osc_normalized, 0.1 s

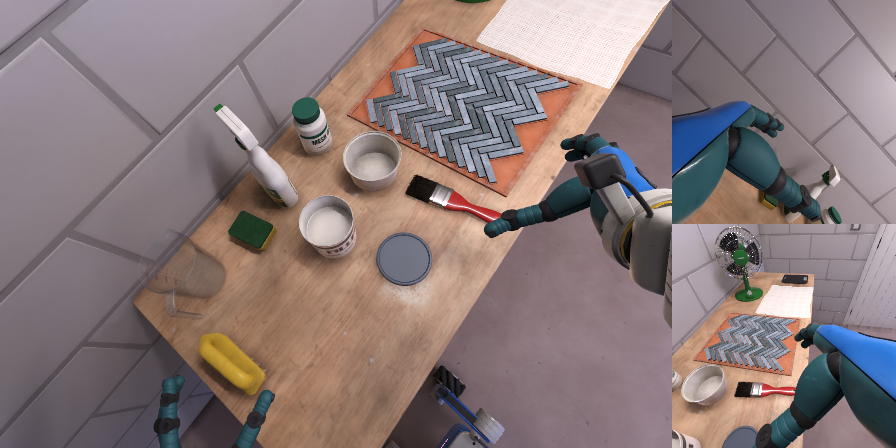R 468 -380 313, 63 12 -76, -4 -98 -19, 96, tips 15 -36 106, 21 129 107, 4 130 108. L 575 40 302, 62 -79 -1, -79 -62 0, 96, tips 15 12 123, 21 -106 124, 4 -106 125. Camera 455 -131 690, 37 -16 -91, -71 -68 -17

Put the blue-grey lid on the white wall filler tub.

[0.063, -0.020, -0.077, 0.027, -0.012, 0.125, -1.00, 0.000, 0.000, 0.000, 0.000, 0.000, 0.000, 0.000, 0.000, 0.000, 0.000, 0.000, 0.000, 0.000, 0.000, 0.000, -1.00, 0.000, 0.000, 0.000, 0.000, 0.000, 0.000, 0.000, 0.000, 0.000]
